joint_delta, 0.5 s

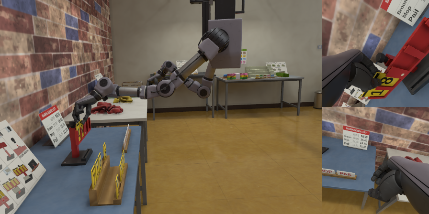R joints 11 10 122 25 -92 20, 500 -231 263, 0 37 -93, 100 -1 -1, 20, tips 15 29 125, 22 64 125, 5 64 125, -11 40 66, -27 38 59. L joints 43 6 51 -29 -55 9, 701 429 212, -1 46 -89, -98 -20 -9, 3, tips 15 -37 125, 21 -56 126, 5 -56 125, -12 -43 55, -28 -40 51. Torso joints 549. Base. Camera 15 1622 551, 22 -95 -21, -98 -22 -3

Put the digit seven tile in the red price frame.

R500499500499500500500t501500500i500500500m500500500r500499500l500500500 L481512626545402444517t500508500i501492500m500492500r500502508l501502507 B500500500
